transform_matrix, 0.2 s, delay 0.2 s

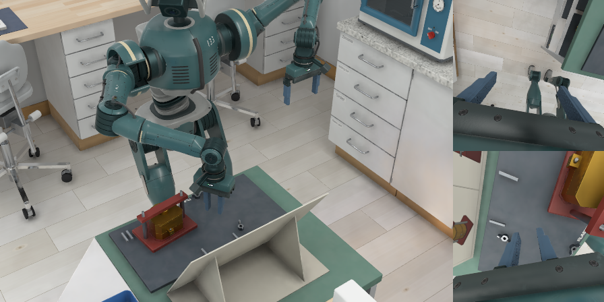R 538 -207 100, -1 -1 -100, -84 -54 1, 30. L 370 254 237, 0 0 -100, 0 -100 0, 110. Base. Camera 1635 -905 1297, -66 45 -61, 57 82 -1
right matrix: 0.541 -0.841 -0.011 0.538 -0.841 -0.541 -0.010 -0.207 0.002 0.014 -1.000 0.100; gripper: 0.030
left matrix: 1.000 0.002 0.001 0.370 0.002 -1.000 0.001 0.254 0.001 -0.001 -1.000 0.237; gripper: 0.110
base: 0.000 0.000 0.000

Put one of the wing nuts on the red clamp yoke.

right matrix: 0.728 -0.685 0.002 0.575 -0.685 -0.728 -0.009 -0.149 0.008 0.006 -1.000 0.060
left matrix: 1.000 0.002 0.001 0.370 0.002 -1.000 -0.001 0.254 0.001 0.001 -1.000 0.237
